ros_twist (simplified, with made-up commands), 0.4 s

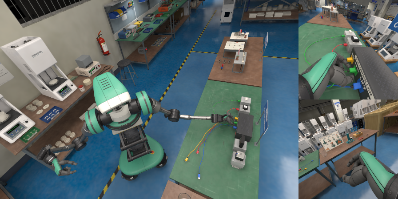R 360 -381 285, 8 79 -61, 100 -9 1, 18, tips 15 24 124, 15 70 125, 6 43 74, -10 40 66, -21 39 60. L 381 862 42, 51 53 -68, 74 -67 4, 15, tips 14 -25 124, 15 -68 125, 7 -43 74, -10 -41 66, -21 -39 59. Base. Camera 945 101 1170, -72 13 -68, 33 93 -18

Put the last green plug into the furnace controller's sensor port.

right_twist: {linear: {x: 0.000, y: 0.000, z: 0.000}, angular: {x: 0.00, y: 0.00, z: 0.00}}
right_gripper: {position: 0.018}
right_thumb: {thumb_x: 0.000, thumb_y: 0.000, thumb_z: 0.000}
right_index: {index_x: 0.000, index_y: 0.000, index_z: 0.000}
right_middle: {middle_x: 0.000, middle_y: 0.000, middle_z: 0.000}
right_ring: {ring_x: 0.000, ring_y: 0.000, ring_z: 0.000}
right_little: {little_x: 0.000, little_y: 0.000, little_z: 0.000}
left_twist: {linear: {x: -0.024, y: -0.013, z: -0.005}, angular: {x: -0.01, y: 0.12, z: -0.19}}
left_gripper: {position: 0.000}
left_thumb: {thumb_x: 0.000, thumb_y: -0.029, thumb_z: 0.000}
left_index: {index_x: 0.000, index_y: 0.030, index_z: -0.001}
left_middle: {middle_x: 0.000, middle_y: 0.000, middle_z: 0.000}
left_ring: {ring_x: 0.000, ring_y: 0.000, ring_z: 0.000}
left_little: {little_x: 0.000, little_y: 0.000, little_z: 0.000}
cmd_vel: {linear: {x: 0.000, y: 0.000}, angular: {z: 0.000}}
